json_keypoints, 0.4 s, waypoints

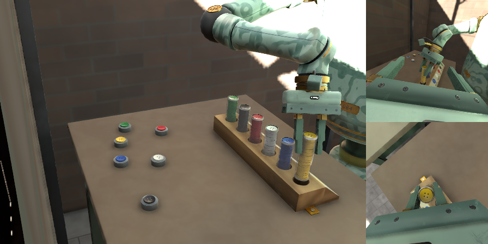R 405 60 138, 29 33 -90, 75 -66 0, 31. L 381 201 269, 14 -99 -7, -99 -13 -10, 110. Base. Camera 1056 435 562, -56 -69 -46, -78 62 2
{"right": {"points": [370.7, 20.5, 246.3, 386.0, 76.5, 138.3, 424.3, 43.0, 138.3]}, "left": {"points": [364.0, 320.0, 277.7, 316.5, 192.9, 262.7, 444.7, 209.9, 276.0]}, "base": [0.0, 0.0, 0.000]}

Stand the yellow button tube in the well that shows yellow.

{"right": {"points": [370.1, 20.0, 218.7, 389.3, 72.7, 110.7, 420.0, 45.8, 110.8]}, "left": {"points": [364.1, 319.7, 277.8, 316.6, 192.7, 262.8, 444.8, 209.7, 276.1]}, "base": [0.1, 0.0, 0.000]}
